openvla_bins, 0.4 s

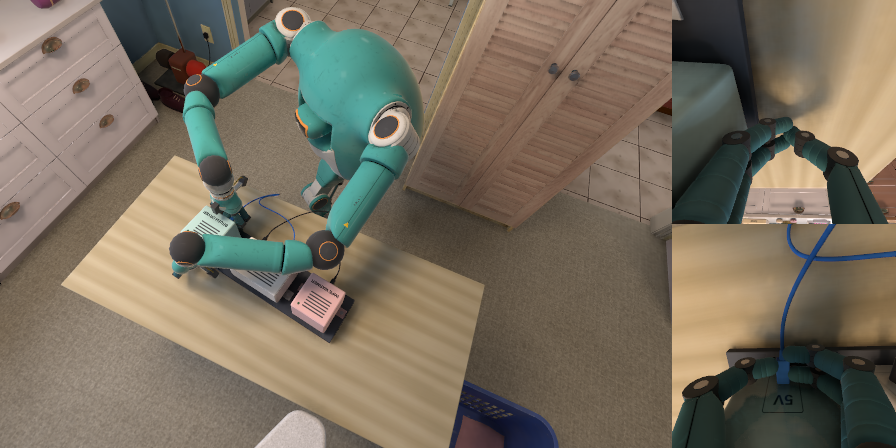R -304 -12 982, -10 48 87, 86 48 -16, 6, tips 0 -14 129, 12 7 131, -12 11 131. L -407 110 923, -38 25 89, -52 74 -43, 0, tips 0 8 145, 12 1 145, -12 1 146. Base. Camera 1752, 7 -47 -88

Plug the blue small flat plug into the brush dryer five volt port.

127 129 127 128 128 128 0 128 128 128 128 128 128 128 128 128 129 128 128 128 128 128 0 128 129 128 128 127 128 128 127 128 128 128 128
